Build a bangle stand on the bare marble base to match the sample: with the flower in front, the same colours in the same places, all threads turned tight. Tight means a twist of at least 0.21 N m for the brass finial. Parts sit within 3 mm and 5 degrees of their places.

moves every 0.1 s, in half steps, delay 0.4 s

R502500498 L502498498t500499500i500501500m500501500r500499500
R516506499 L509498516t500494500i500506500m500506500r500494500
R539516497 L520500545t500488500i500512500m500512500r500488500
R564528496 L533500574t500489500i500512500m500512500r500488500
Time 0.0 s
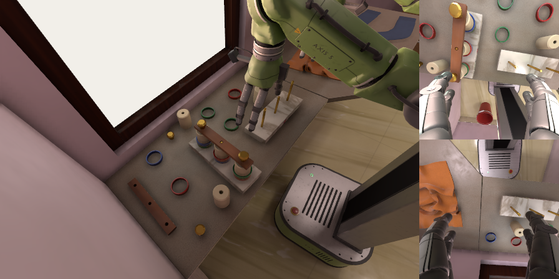C554 R579599418500600500443500418126t518426647i518574647m482574647r482426647e647564394 L524599350500600500557500582126t518574647i518426647m482426647r482574647e587562315

R582536496 L541498592t500491500i500511500m500511500r500489500
R591542495 L546498601t500494500i500511500m500511500r500489500
R593542496 L545498603t500495500i500511500m500511500r500489500
R593544496 L541498594t500495500i500511500m500511500r500489500
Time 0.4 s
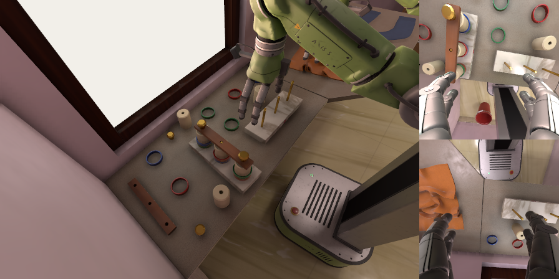C554 R584601417500600500443500418126t518426647i518574647m482574647r482426647e650565392 L526599356501600500557500582114t518565647i518435647m482435647r482565647e586562316

R591544493 L534498578t500493500i500511500m500511500r500489500
R583538494 L523500551t500492500i500511500m500511500r500489500
R566530495 L512498523504500501500t500492500i500511500m500511500r500489500
R544520496 Lt500491500i500512500m500512500r500488500
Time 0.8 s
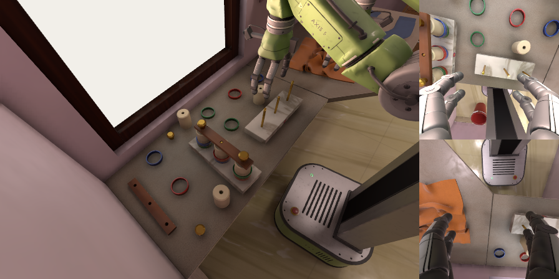C554 R602609417499600500443500418126t518426647i518574647m482574647r482426647e666571385 L535599377500600499557501582093t518557647i518448647m482448647r482552647e583563322

R519508496 Lt500491500i500511500m500511500r500489500
Re496520499 Lt500491500i500505500m500505500r500495500
R500500500e495520505 Lt500490500i500505500m500505500r500495500
Lt500496500i500502500m500502500r500498500
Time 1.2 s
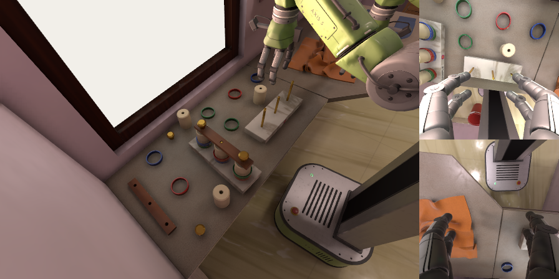C554 R617617416499600500443499418126t518426647i518574647m482574647r482426647e678572373 L539599386500600500557500582071t518548647i518460647m482460647r482540647e581563328

Lt500490498i500518496m500518496r500482496
Lt500497500i500501500m500501500r500499500
Lt500494499i500506499m500506499r500494499
Lt500499500i500492501m500492501r500508501
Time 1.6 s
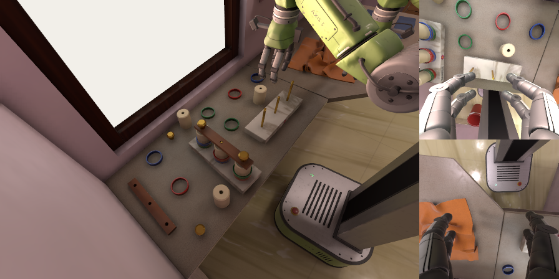C554 R619618415500600500443500418126t518426647i518574647m482574647r482426647e679574371 L539599386500600500557500582052t518536647i518468647m482468647r482532647e581564328

R502500498 L500498498t500499500
hold
L500500498
R500498498
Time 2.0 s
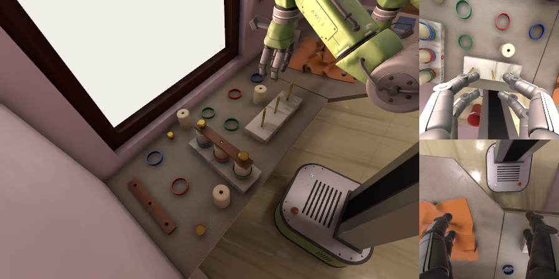C554 R619617415500600500443500418126t518426647i518574647m482574647r482426647e679575371 L539599386500600500557500582039t518530646i518475646m482475646r482525646e581564328

hold
B501500498
B510503487
B523507470
B535510456
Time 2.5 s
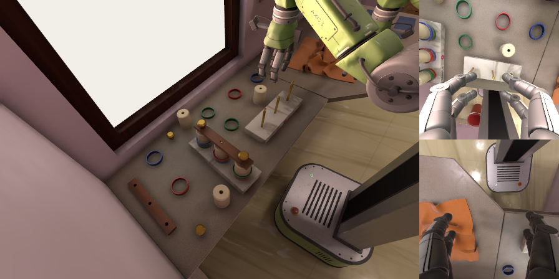C554 R619618415500600500443500418126t518426647i518574647m482574647r482426647e679575371 L539599386500600500557500582044t518530646i518470646m482470646r482530646e581564328

B537510454
B529508464
B514504482
hold
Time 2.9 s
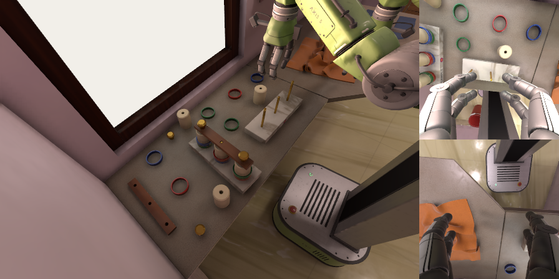C554 R619617417499600500440500420126t518426647i518574647m482574647r482426647e676575371 L538598390499600501560500580044t518530646i518470646m482470646r482530646e577564331

hold
hold
hold
L487506506
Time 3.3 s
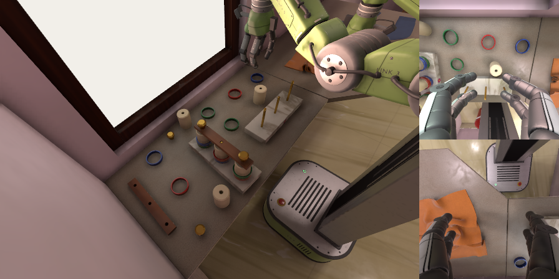C554 R611618424501600499432500427126t518426647i518574647m482574647r482426647e667575371 L528601407501600500568499574044t518530646i518470646m482470646r482530646e565564342

hold
hold
hold
hold
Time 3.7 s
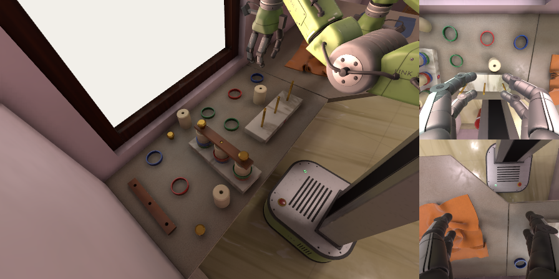C554 R616617422499600500432500427126t518426647i518574647m482574647r482426647e668574371 L533598404499600501568500574044t518530646i518470646m482470646r482530646e566564341

hold
L506520501
L507544505e505524497
Re500498500 L511566508e508532491
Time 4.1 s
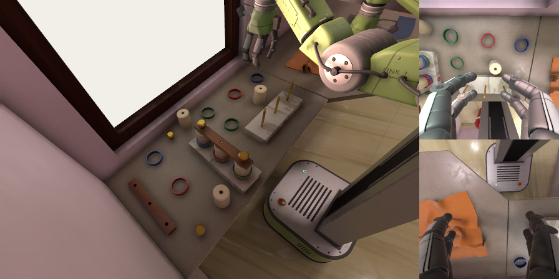C554 R614618423500600500432500426126t518426647i518574647m482574647r482426647e667575371 L531599405500600500567500574044t518530646i518470646m482470646r482530646e565564341

L515578509
L519584508
L519582508
L515570505
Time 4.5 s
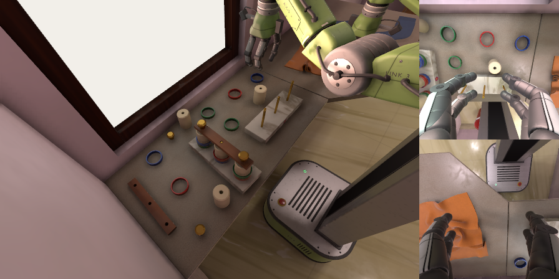C554 R615617423500600500432500426126t518426647i518574647m482574647r482426647e668575371 L532603405500600500568500574044t518530646i518470646m482470646r482530646e566567341

L511552504
L507528503
hold
hold
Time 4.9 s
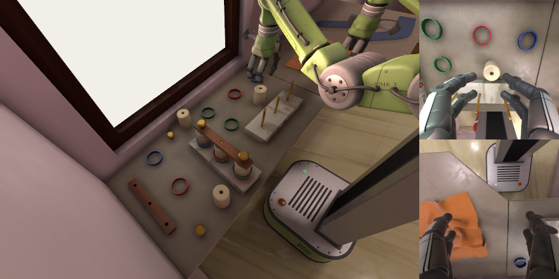C554 R614617423500600500432500426126t518426647i518574647m482574647r482426647e668574371 L535620407500600500568500574044t518530646i518470646m482470646r482530646e567576340

hold
L496514497500498500500
L494532499
L496542499
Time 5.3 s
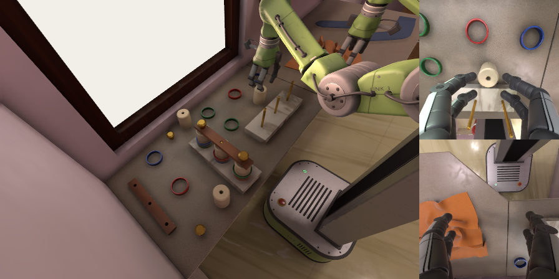C554 R614617423500600500432500426126t518426647i518574647m482574647r482426647e668574371 L537627408500600500568500574044t518530646i518470646m482470646r482530646e568579339

L498540502
L500538500
L500532498t500498500i500502500m500502500r500498500
L500520498t500496500i500504500m500504500r500496500
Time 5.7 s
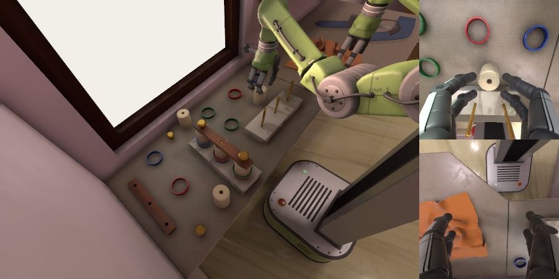C554 R614617423500600500432500426126t518426647i518574647m482574647r482426647e668574371 L536631408500600500567500574044t518530646i518470646m482470646r482530646e568580339

Lt500496500
Lt500496500i500504500m500504500r500496500
L502500498t500496500i500504500m500504500r500496500
Lt500496500i500504500m500504500r500496500
